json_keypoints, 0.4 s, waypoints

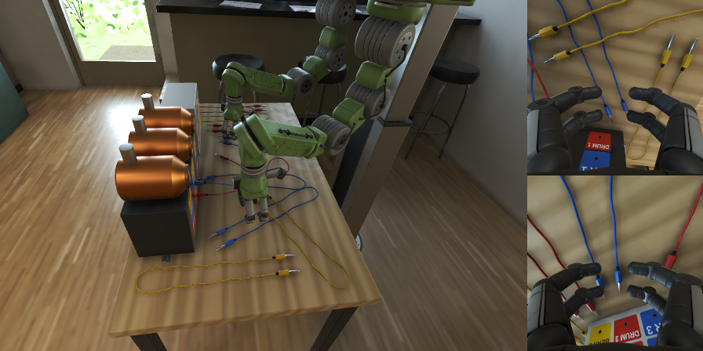R 475 -38 52, 2 -2 -100, 43 90 -1, 33, tips 18 -25 131, 18 24 131, -18 24 131, -18 -24 130. L 447 425 97, -1 0 -100, -16 99 0, 34, tips 18 25 131, 18 -25 131, -18 -25 131, -18 25 131. Base. Camera 515 921 672, -14 -74 -66, -99 13 6
{"right": {"points": [471.6, -35.6, 172.2, 463.2, -61.8, 52.5, 486.0, -14.0, 52.1], "thumb": [18.4, -24.7, 130.6], "index": [18.4, 24.2, 130.5], "middle": [-18.4, 24.2, 130.5], "ring": [-18.4, -24.3, 130.5]}, "left": {"points": [448.3, 425.0, 217.3, 442.3, 451.2, 97.4, 451.1, 398.4, 97.4], "thumb": [18.3, 24.7, 130.8], "index": [18.4, -24.9, 130.7], "middle": [-18.4, -24.9, 130.6], "ring": [-18.4, 24.6, 130.5]}, "base": [0.0, 0.0, 0.000]}

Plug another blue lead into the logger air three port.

{"right": {"points": [475.2, -30.1, 112.5, 469.7, -56.2, -7.5, 488.8, -6.6, -7.4], "thumb": [18.4, -24.9, 130.3], "index": [18.4, 24.5, 130.6], "middle": [-18.4, 24.5, 130.6], "ring": [-18.4, -24.6, 130.6]}, "left": {"points": [447.6, 424.9, 217.6, 441.7, 450.9, 97.6, 450.5, 398.3, 97.7], "thumb": [18.3, 25.3, 131.1], "index": [18.4, -24.9, 130.8], "middle": [-18.4, -25.1, 130.8], "ring": [-18.4, 25.1, 131.0]}, "base": [-0.1, -0.1, 0.000]}
